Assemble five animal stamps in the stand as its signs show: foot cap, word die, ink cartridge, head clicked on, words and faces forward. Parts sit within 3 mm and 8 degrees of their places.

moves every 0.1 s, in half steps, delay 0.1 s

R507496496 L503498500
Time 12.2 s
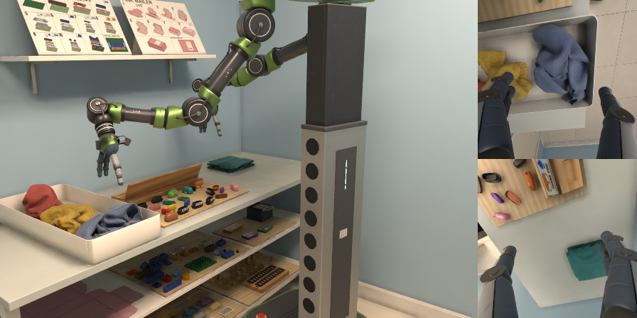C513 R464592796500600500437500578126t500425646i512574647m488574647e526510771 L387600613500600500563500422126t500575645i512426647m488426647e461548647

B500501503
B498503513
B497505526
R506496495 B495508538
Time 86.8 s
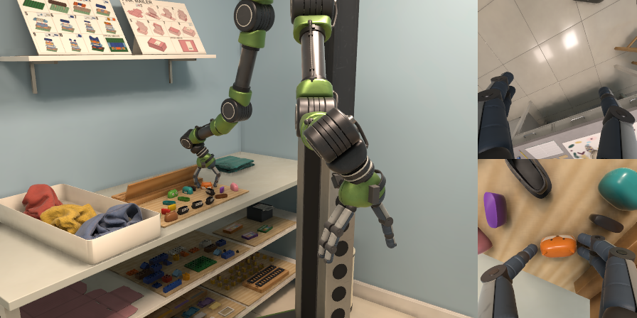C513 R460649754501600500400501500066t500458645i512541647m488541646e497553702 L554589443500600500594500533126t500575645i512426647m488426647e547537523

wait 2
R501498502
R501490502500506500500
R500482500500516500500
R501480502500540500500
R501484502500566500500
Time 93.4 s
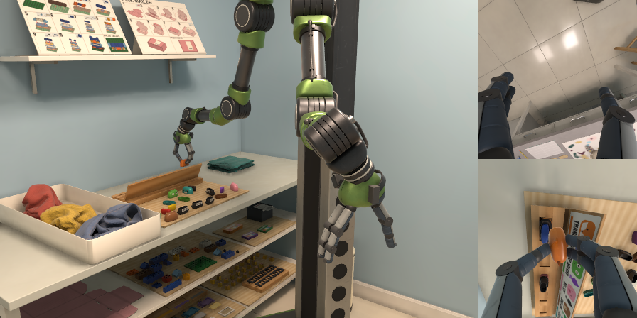C513 R428627781505600496584494446019t500483644i512519646m488519646e493550710 L554589443500600500594500533126t500575645i512426647m488426647e547537523

R488510513
hold
hold
Rt500526488m500475489
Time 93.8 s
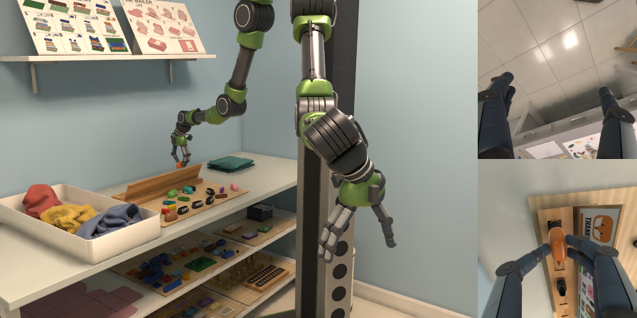C513 R426629784505600497579494439019t500483644i512519646m488519646e491549712 L554589443500600500594500534126t500575645i512426647m488426647e547537523

hold
hold
hold
R500518500498506501500
R498534501498512501500
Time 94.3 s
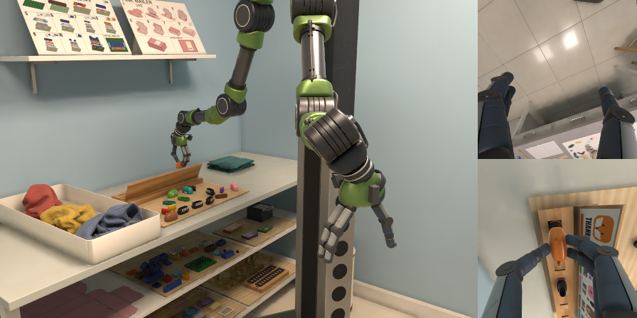C513 R426629784505600497579494439019t500483644i512519646m488519646e491549712 L554589443500600500594500533126t500575645i512426647m488426647e547537523

R498548501498512501500
R498548501
R500544500500504500500
R501536502
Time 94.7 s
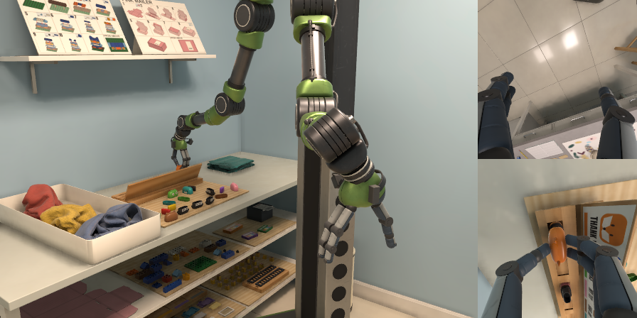C513 R425636784504600496575494435019t500483644i512519646m488519646e489548714 L554589443500600500594500533126t500575645i512426647m488426647e547537523

R501532502500502500500
R503532500
R502540499
R502548499t500527486i500476490m500476490
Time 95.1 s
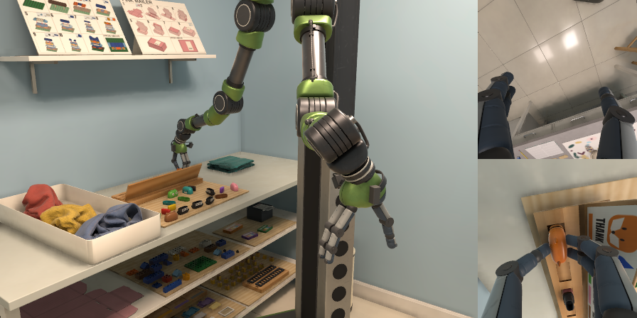C513 R425638784504600497575495434019t500483644i512519646m488520646e487546716 L555590443500600501594500534126t500575645i512426647m488426647e547537523

R503548497
hold
R505544496
hold
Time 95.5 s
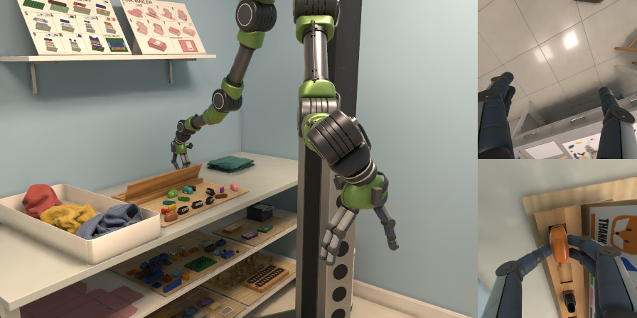C513 R425639784504600497575495434019t500485642i512521645m488522645e486545718 L555590443500600501594500534126t500575645i512426647m488426647e546537524

hold
hold
R506522495t500512496i500486497m500486497
R506504495t500499500i500499500m500499500
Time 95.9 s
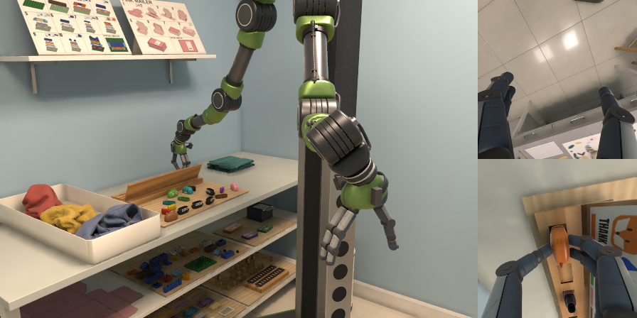C513 R425639784504600496575495434019t500486642i512522645m488523645e485545718 L555590443500600501594500534126t500575645i512426647m488426647e546538524

R506500495t500499500i500501500m500501500
R505498496t500498500i500503500m500503500
R503484497t500497500i500503500m500503500
R502466499501496502500t500497500i500503500m500503500
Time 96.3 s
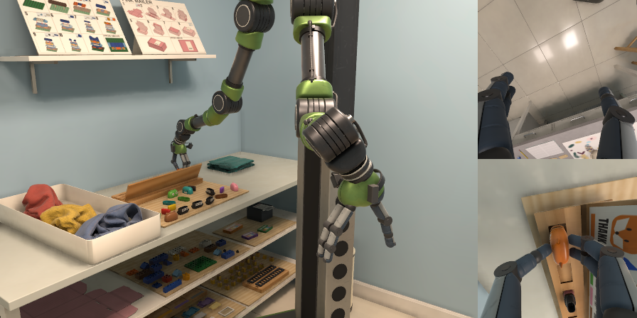C513 R425639784505600496575494434025t500483642i512524646m488525646e488547715 L554589444500600500594500533126t500575645i512426647m488426647e546537523

R508442494503480503500m500502500
R516428481501458502500t500494502
R530426461500434503500t500493503i500501501m500500501
R540430442500414503500t500493503m500500501
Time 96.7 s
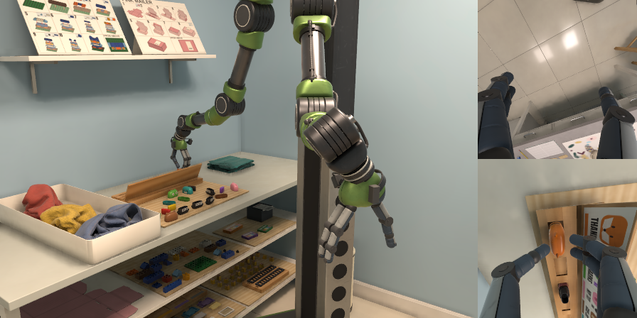C513 R426631782504600497583495444032t500478643i512527646m488527646e493550710 L555589443500600500594500534126t500575645i512426647m488426647e547537523

R551442428500404503500t500495502
R554452418501398504500
R557468410498396504500t500498500
R557486407498396504500m500501500
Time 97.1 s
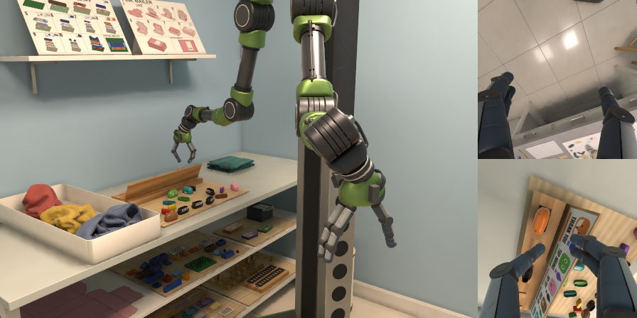C513 R433621771504600500600496492038t500472646i512528647m488527647e502554701 L554589443500600500594500533126t500575645i512426647m488426647e547537523

R555510407497396503500
R547534410497396503500
R536560419495396504500
R526578431494398502500
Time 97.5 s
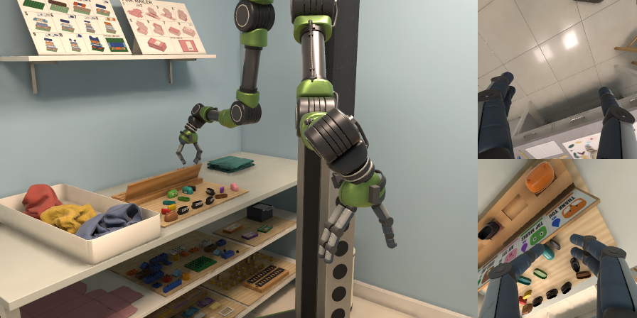C513 R441623756502600502588498547040t500471645i512528647m488528647e507556695 L555589443500600500594500533126t500575645i512426647m488426647e547537523

R514584446494406502500
R508580459497418503500
R505564472497442503500
R503546482
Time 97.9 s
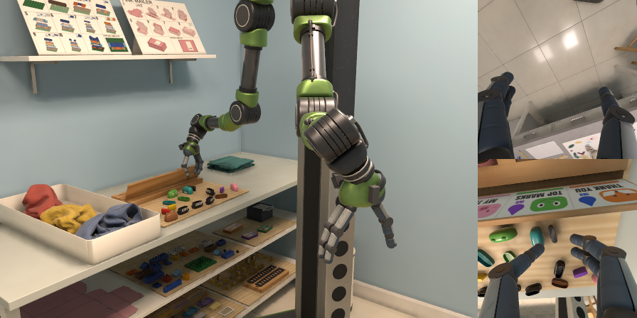C513 R444636747500600500554500584040t500471645i512528647m488528647e504555698 L554589443500600500594500533126t500575645i512426647m488426647e546537523

R502526490500486500500
hold
hold
R501502502
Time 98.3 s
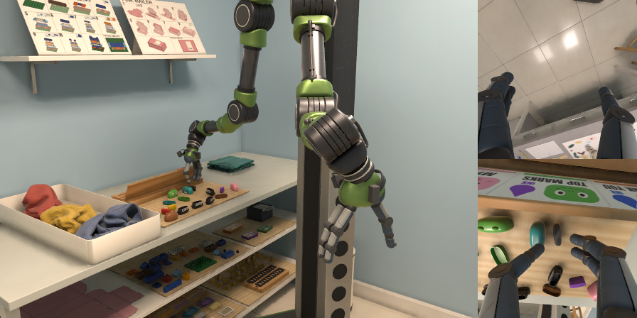C513 R444640745500600500545500589040t500471645i512528647m488528647e503555698 L555589443500600500594500534126t500575645i512426647m488426647e547537523

hold
hold
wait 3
R500506506t500508500i500492500m500491500
R496512508t500503499i500498499m500497499
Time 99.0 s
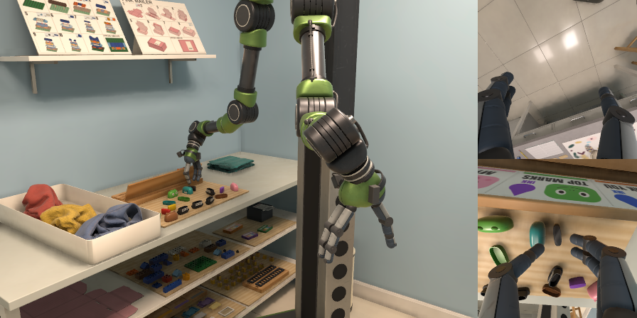C513 R444640745500600500545500589037t500473645i512526647m488527647e503555699 L555589443500600500594500533126t500575645i512426647m488426647e547537523

R496518508497500500500t500513496i500490497m500490497
R500522506t500504500i500495500m500495500
R500524503i500497501m500497501
R501524502t500500502i500498501m500498501
